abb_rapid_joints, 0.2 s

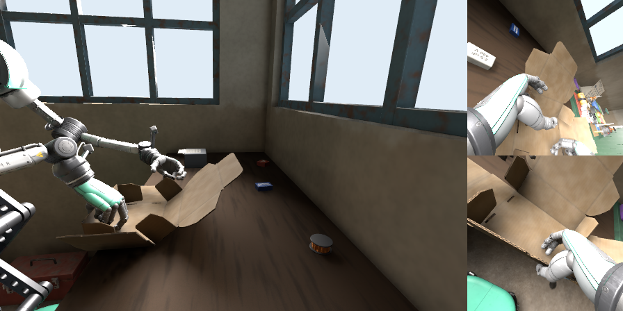R joints 40 32 -62 105 27 -78 60, 438 -44 23, -21 6 -98, 98 5 -20, 33, tips 16 25 123, 24 77 125, 6 69 124, -9 41 58, -21 41 53. L joints 23 34 -29 78 117 -34 16, 570 121 109, 7 -99 -7, -96 -9 27, 66, tips 15 -6 124, 23 -88 126, 6 -87 126, -10 -40 66, -22 -39 60. Torso joints 306. Base. Camera 726 -611 360, 9 96 -25, 100 -8 2
T_ROB_R: MoveAbsJ [40.2,31.8,-62.4,105.4,27.0,-78.2,60.2], vmax, fine, tool0;
T_ROB_R: g_MoveTo 33.1;
T_ROB_R: Set_thumb [15.8,25.1,123.4];
T_ROB_R: Set_index [23.8,77.4,125.1];
T_ROB_R: Set_middle [5.9,68.9,124.3];
T_ROB_R: Set_ring [-9.4,40.8,58.0];
T_ROB_R: Set_little [-21.4,40.8,52.6];
T_ROB_L: MoveAbsJ [23.3,34.4,-28.7,77.7,117.4,-33.7,16.0], vmax, fine, tool0;
T_ROB_L: g_MoveTo 66.5;
T_ROB_L: Set_thumb [14.9,-6.1,124.4];
T_ROB_L: Set_index [23.3,-87.7,125.5];
T_ROB_L: Set_middle [6.2,-87.4,125.5];
T_ROB_L: Set_ring [-9.8,-40.3,65.6];
T_ROB_L: Set_little [-21.6,-39.4,59.7];
Set_torso [306.1];
Set_base [0.0,0.0,0.0];

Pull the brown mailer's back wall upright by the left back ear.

T_ROB_R: MoveAbsJ [40.0,31.5,-62.7,104.6,27.7,-78.5,59.9], vmax, fine, tool0;
T_ROB_R: g_MoveTo 32.8;
T_ROB_R: Set_thumb [15.0,23.0,123.8];
T_ROB_R: Set_index [23.2,73.8,124.8];
T_ROB_R: Set_middle [5.9,68.7,124.4];
T_ROB_R: Set_ring [-10.0,41.3,60.5];
T_ROB_R: Set_little [-21.4,40.3,54.6];
T_ROB_L: MoveAbsJ [23.3,32.0,-27.4,75.0,118.9,-35.9,12.5], vmax, fine, tool0;
T_ROB_L: g_MoveTo 67.0;
T_ROB_L: Set_thumb [15.0,-6.8,124.4];
T_ROB_L: Set_index [23.3,-88.2,124.9];
T_ROB_L: Set_middle [6.2,-86.8,125.2];
T_ROB_L: Set_ring [-9.9,-40.5,65.8];
T_ROB_L: Set_little [-21.5,-39.4,59.8];
Set_base [0.2,0.0,0.0];
